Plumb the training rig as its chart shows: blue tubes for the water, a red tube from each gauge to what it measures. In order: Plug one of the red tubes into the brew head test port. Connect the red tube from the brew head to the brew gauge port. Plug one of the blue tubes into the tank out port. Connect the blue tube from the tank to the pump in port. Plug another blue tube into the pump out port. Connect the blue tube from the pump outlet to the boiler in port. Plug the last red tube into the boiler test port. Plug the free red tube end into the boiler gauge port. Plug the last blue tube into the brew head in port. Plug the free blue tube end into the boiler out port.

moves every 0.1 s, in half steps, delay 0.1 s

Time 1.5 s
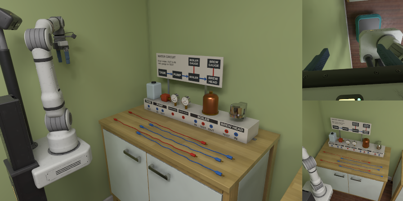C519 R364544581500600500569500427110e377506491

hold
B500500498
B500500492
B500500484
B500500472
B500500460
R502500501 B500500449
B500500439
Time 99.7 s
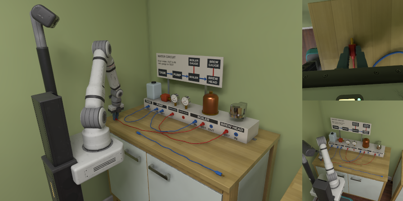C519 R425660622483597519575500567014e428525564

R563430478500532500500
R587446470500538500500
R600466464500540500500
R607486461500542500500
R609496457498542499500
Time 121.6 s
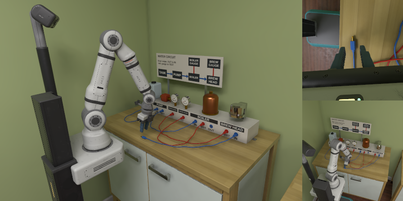C519 R481649545480597516562500579032e451511518

hold
hold
R500518500500502500500
R499538502500504500500
R499556502
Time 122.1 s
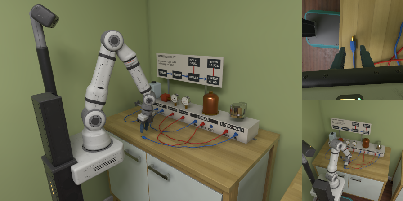C519 R481652545480597517563500578032e455512520

R499556502500504500500
R498546499
R501530498
R501516498
hold
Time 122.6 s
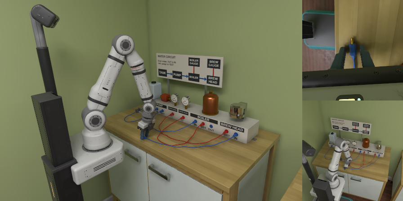C519 R481662545480596517564500577032e465518524

hold
R500500500500500500468
hold
hold
hold
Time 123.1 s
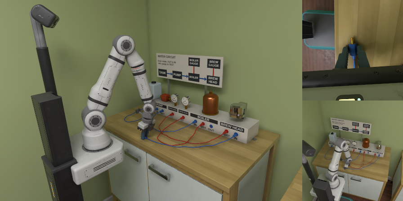C519 R481662545480596517564500577015e465518524

hold
hold
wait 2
R504478500500504500500
R513456501500510500500
R528440501500522500500
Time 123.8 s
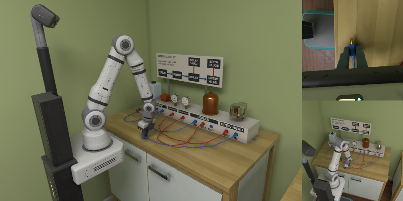C519 R482658545481597518566500575014e461516522

R543440499500532500500
R562450499500538500500
R575464497500540500500
R582480497500540500500
R585490496500540500500
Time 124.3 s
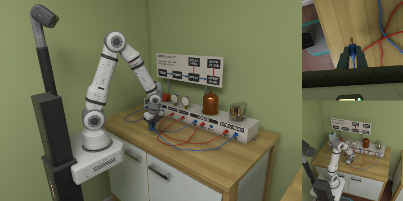C519 R496648545486596522585500553014e456513517

R586496495500540500500
R586500495500540500500
R586502495498540499500
R586502495498540499500
R586502495500542500500
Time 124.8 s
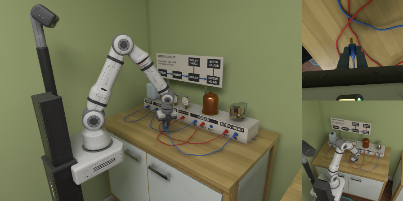C519 R519647544495597525598500518014e467517516

R587502493501542498500
R587502493501540498500
R586500495498540499500
R584502494500540500500
R587502493500540500500
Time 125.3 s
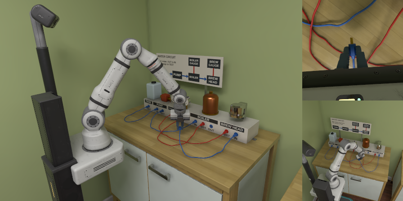C519 R541648542504597525598501482014e477523516

R587502493501540498500
R585504496499540497500
R584506501499540497500
R584508505500540500500
R582512511500540500500
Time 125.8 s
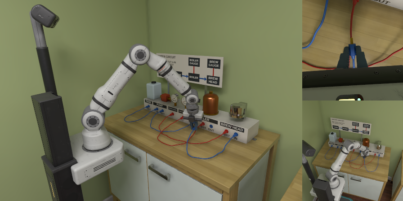C519 R563649542513597523586500449014e487531517

R575516519500540500500
R565518524499534497500
R554518527501528498500
R539516524501518498500
R525514520500510500500
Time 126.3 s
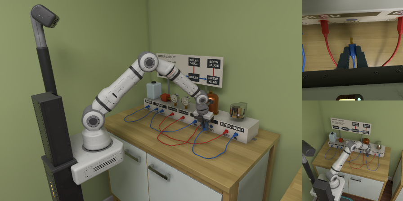C519 R578653547518597519570500428014e494539521

R511508512
hold
R500498500
hold
hold
R504500505
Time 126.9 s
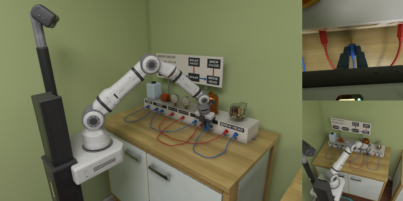C519 R580654549519597518568500427014e496542523

R508500510501502498500
R513500513
R513498513
R511498512
R511498512
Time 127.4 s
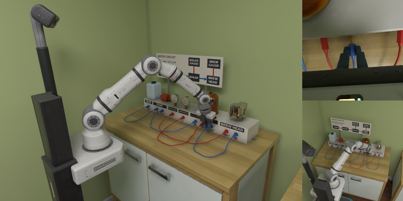C519 R583654551520596518567500426014e497544524

R511498512
R513500510
R511500512
R515500514501500498500
R515502514502500497500
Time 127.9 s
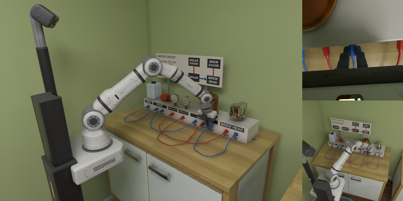C519 R585654554519597518567500426014e499547525

R520502517
R522502521503500495500
R524502522
hold
hold
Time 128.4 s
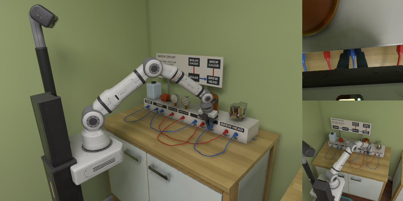C519 R586654555519597518568500426014e500548526

hold
R511502512502502497500
R502500504501502498500
R498500499
R497500498
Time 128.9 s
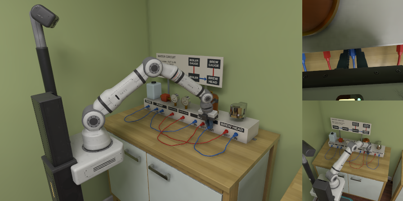C519 R586654555519597518567500426014e499547526

hold
R498500499
hold
hold
R498500499500500500518
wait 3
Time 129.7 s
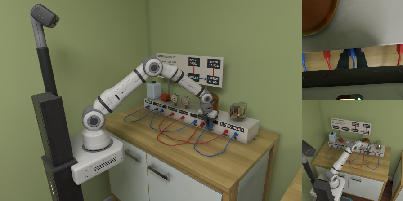C519 R586654555520596518567500426022e499547525

hold
hold
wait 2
R494480494
R485456486
R472428473
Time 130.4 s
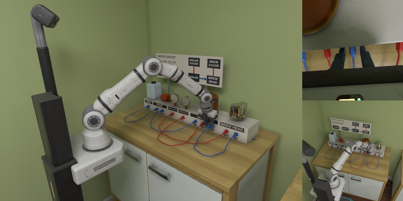C519 R585650553520596518567500426032e497544525

R459416463
R453412454
R446414450
R442418445
R441424444
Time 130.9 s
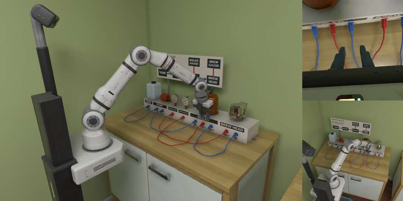C519 R575631544521596518567500426032e485530519

R446436450
R457448459
R469464471
R479476480
R489488491
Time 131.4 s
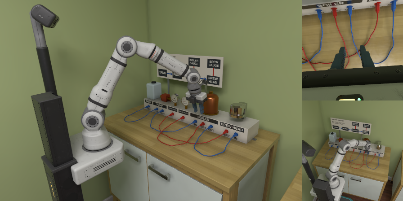C519 R563617533521596518567500426032e469518512

R497496498
hold
hold
hold
hold
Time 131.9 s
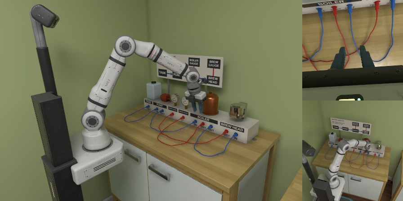C519 R562617532520596518567500426032e469518511

hold
hold
hold
hold
hold
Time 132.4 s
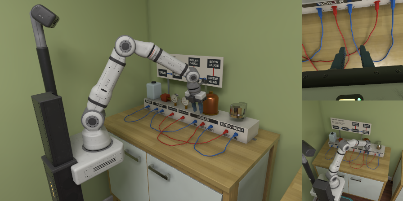C519 R562617532520596518567500426032e469518511

done
